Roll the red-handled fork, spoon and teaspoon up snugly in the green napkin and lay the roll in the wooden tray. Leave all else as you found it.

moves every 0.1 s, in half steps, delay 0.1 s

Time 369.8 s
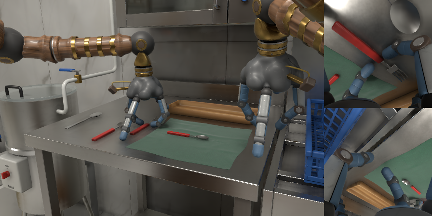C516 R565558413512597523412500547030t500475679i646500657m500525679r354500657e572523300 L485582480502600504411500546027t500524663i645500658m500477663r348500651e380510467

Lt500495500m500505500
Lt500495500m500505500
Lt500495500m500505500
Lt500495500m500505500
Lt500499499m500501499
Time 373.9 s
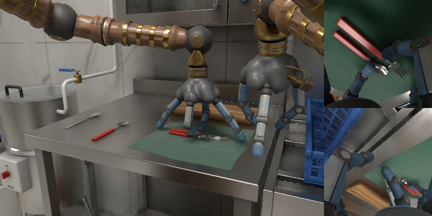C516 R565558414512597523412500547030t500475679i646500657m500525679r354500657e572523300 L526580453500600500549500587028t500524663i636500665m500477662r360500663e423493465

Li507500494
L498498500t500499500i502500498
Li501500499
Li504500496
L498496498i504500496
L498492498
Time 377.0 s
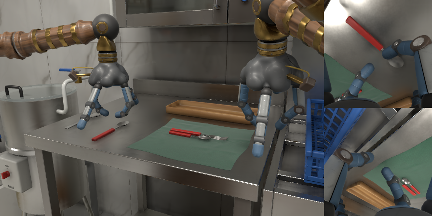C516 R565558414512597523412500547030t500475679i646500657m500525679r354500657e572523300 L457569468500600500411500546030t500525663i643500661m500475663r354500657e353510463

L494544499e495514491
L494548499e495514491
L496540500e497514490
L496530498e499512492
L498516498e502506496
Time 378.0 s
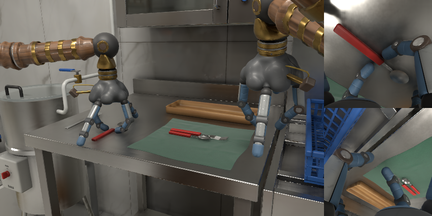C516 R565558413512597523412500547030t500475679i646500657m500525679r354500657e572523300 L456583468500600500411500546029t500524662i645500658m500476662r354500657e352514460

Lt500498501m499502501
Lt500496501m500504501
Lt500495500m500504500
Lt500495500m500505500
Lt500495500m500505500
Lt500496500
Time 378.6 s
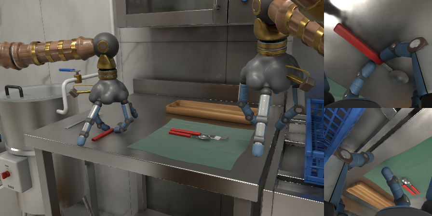C516 R565558413512597523412500547030t500475679i646500657m500525679r354500657e572523300 L456583468500600500411500545019t500519662i645500658m500480662r354500657e352514460

Lt500495500m500504500
Lt500499499m500502499r500500501
Lt500498497i495500504m500505496r504500503
Lt500496495i492500506m500509493r508500506
L498498498t500495496i492500506r508500506
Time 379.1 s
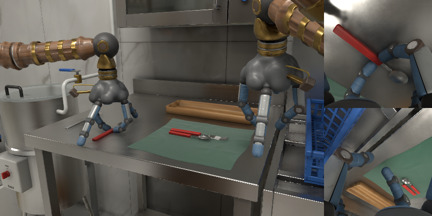C516 R565558413512597523412500547030t500475679i646500657m500525679r354500657e572523300 L456583468500600500411500545012t500515662i644500659m500483662r355500658e352514460

L498486498i492500506m500508495r508500506
L498472498i492500506r508500506
L498458500i492500505r508500505
L504450500500504500500i492500505r508500505
L529452491500520500500i492500505r508500505
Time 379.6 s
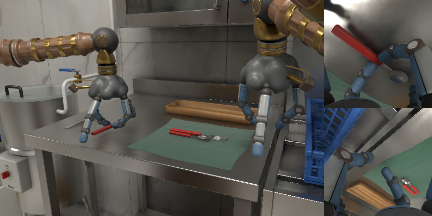C516 R565558413512597523412500547030t500475679i646500657m500525679r354500657e572523300 L456576468500600500411500546011t500515661i630500669m500484661r369500668e353512462

L557460486500538500500i492500504r507500504
L578476481500550500500i492500504r507500504e581462537
L590490478500558500500i493500504r507500504e592464532
L594498477500560498500e595468526
L592500478500560498500i496500503r506500503
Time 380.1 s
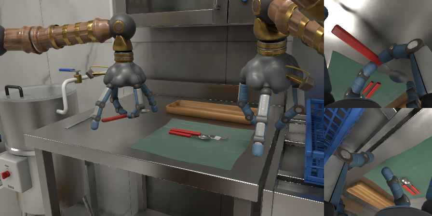C516 R565558414512597522412500547030t500475679i646500657m500525679r354500657e572523300 L475569464499600500438500579011t500515661i619500675m500484661r380500674e374502471

L592498476500562498500
L592498476500562498500
L592498478502560498500
L592498480502560498500e594470495
L592498478500560496500e593470490
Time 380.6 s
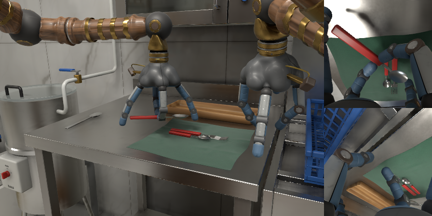C516 R565558413512597522412500547030t500475679i646500657m500525679r354500657e572523300 L499569458499600500487500599011t500515661i616500677m500484661r384500677e397496472

L590500480500560496500e591474484
L586504480502558498500e590482476
L578508481502552498500e581486473
L549524486500534498500e552502476
L520540496500516498500e522514483
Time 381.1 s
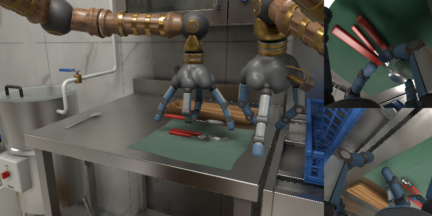C516 R565558413512597522412500547030t500475679i646500657m500525679r354500657e572523300 L524570452499600500542501591011t500515661i616500677m500484661r384500677e422489467

L502542500
L496534502
L496520500
hold
hold
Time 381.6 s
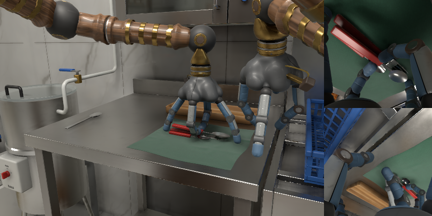C516 R565558414512597523412500547030t500475679i646500657m500525679r354500657e572523300 L528579452499600500548501587011t500515661i617500677m500484661r383500676e425492464

hold
Li500500499
Lt500499498i504500498m500504497r493500497
Lt500505500i517500490m500497500r487500493
Lt500509501i522500487m500492501r477500486
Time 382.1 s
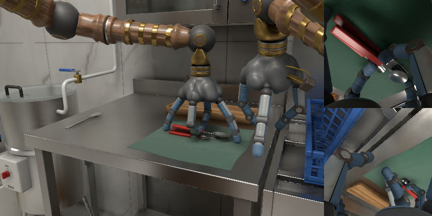C516 R565558413512597523412500547030t500475679i646500657m500525679r354500657e572523300 L528579452500600500548500587011t500515661i618500676m500484661r383500676e425492464

Lt500508502m500491502r479500486
Li514500489r483500488
hold
hold
hold
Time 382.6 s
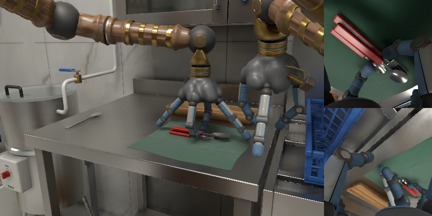C516 R565558413512597523412500547030t500475679i646500657m500525679r354500657e572523300 L528580452499600500548500588030t500525663i644500659m500475663r354500658e425493464

Li501500499
hold
L498496500
L496492500
L496478498
L498462498
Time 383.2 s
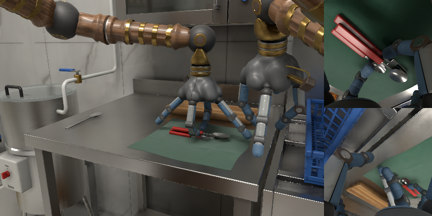C516 R565558413512597523412500547030t500475679i646500657m500525679r354500657e572523300 L527578452500600500548500588030t500525663i646500658m500475663r354500657e425492464

L498450498
L498444498
L498450500e503472508
L498462500
L498480498
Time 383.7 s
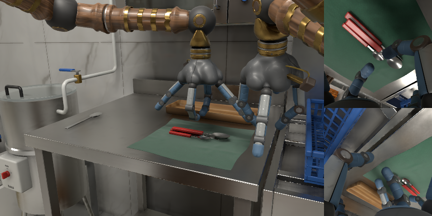C516 R565558413512597523412500547030t500475679i646500657m500525679r354500657e572523300 L527566452500600500548500588030t500525663i646500658m500475663r354500657e424486467

L498492498
hold
hold
hold
Lt500510507m500490507
Lt500533517m500464518
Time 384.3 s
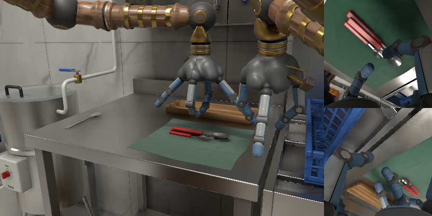C516 R565558413512597523412500547030t500475679i646500657m500525679r354500657e572523300 L528564452499600500548500588031t500525664i646500658m500475663r354500657e425485467

Lt500559518m500436518
Lt500564508m500435508
Lt500546499m500450498
Lt500527495
Lt500512497
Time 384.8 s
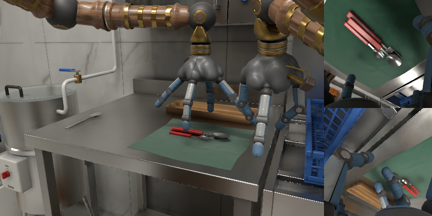C516 R565558413512597523412500547030t500475679i646500657m500525679r354500657e572523300 L528564452499600500548500588185t500602681i646500658m500397681r354500657e425485467

hold
hold
hold
R497500506t500497500m500503500 L492500505502494498500t500493500m500502499
R495502513t500494500m500507500 L489500509502486498500t500486500m500508499
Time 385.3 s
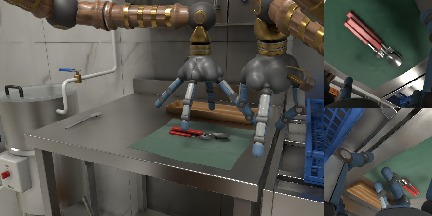C516 R565558414512597523412500547030t500475679i646500657m500525679r354500657e572523300 L527564452500600500548500588195t500610679i646500658m500391679r354500657e425485467

R494502519498498500500t500494500 L486500516500478498500m500511499
R493502523498496500500 L484500518500472496500t500492500m500511500
R493504529498496500500 L480502522502468496500t500495500m500512500
R494506533498496500500 L479502525502464496500t500495500m500512500
R494506537498496500500 L479502527502460496500t500495500m500512500e477508507
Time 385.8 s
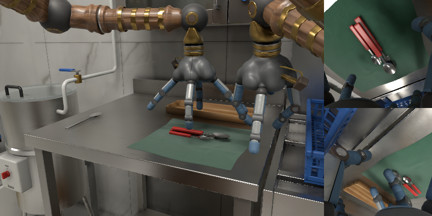C516 R564560420511597521410500544043t500469679i646500657m500531679r354500657e573522306 L524565458503600501524498597165t500593679i646500658m500408679r354500657e419488469

R492508539496496500500 L479502527502460496500t500494500m500512500
R493508541496496500500 L477502529502462496500t500493500m500512500
R491508543498494500500 L477502527502462496500t500492500m500512500
R491508543498494500500 L477502527502460496500t500492500m500512500
R491508541496496500500 L479502527502460496500t500492500m500512500
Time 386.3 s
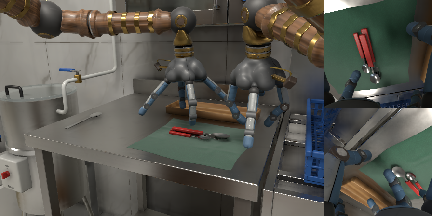C516 R563563433509598517408501540043t500469679i646500657m500532679r354500657e575519321 L518566466506600504481497598133t500581679i646500658m500428679r354500657e409492470

R493508541498496500500 L479502529504462498500t500492500m500512500
R493508543498494498500 L479504527502462498500t500492500m500512500e484510500
R493508541498494498500 L479502527502460496500t500492500m500512500e482506502
R492508539498496500500 L479502527502460496500t500489500m500512500
R494506533498496500500 L479502527502462496500t500488500m500512500
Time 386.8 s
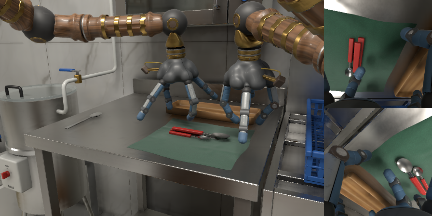C516 R561566444508599514407502536043t500469679i646500657m500532679r354500657e576517332 L513567474507599508448496586105t500569679i646500658m500445679r354500657e404494471

R493504529498496500500 L479502525502464496500t500488500m500512500
R493504525 L482502520502470498500t500488500m500512500
R494502521500498500500 L486500518502474498500t500488500m500512500
R496502517 L487498513502480498500t500488500m500511500
R495500513500498500500 L491500509502486498500t500488500m500506500
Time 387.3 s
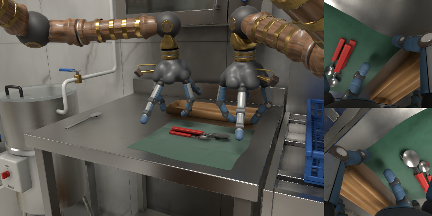C516 R560568452507599513406502533043t500469679i646500657m500532679r354500657e575515341 L509568480507599512424498565064t500548679i646500658m500464679r354500657e399499470

L494500503t500488500m500504500
R498498500 Lt500488500
L498498498t500498499i499500501m500506498r501500501
Lt500499500i501500500m500501500r501500500
R498500500498500500500 L500500502t500499500m500501500
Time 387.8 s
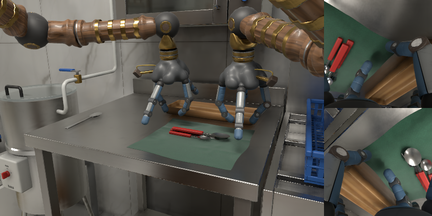C516 R560568453507599513405502532043t500469679i646500657m500532679r354500657e575514342 L508568481507599512422498563046t500536679i646500658m500470678r355500658e399499470

R504508514494500503500 L511508513494500503500t500493499i497500502m500505498r501500501
R508518531489500505500 L525518525489500507500t500498500i499500501m500499500r496500497
R511530543485500508500 L536528538485500508500t500498500i502500498
R511536543485500508500 L539534542485500508500
R507534525491500505500 L523536528491500505500i503500497r497500497e559490483
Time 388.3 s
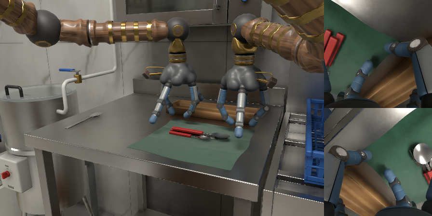C516 R562573460501600503405501532043t500469679i646500657m500532679r354500657e573512352 L515573487501600502422500563042t500531679i644500660m500470678r356500660e409498468

R501528506 L507532507i503500497
R496514496 L498516498
Lt500501501
Lm500498501r496500496
Lt500502501
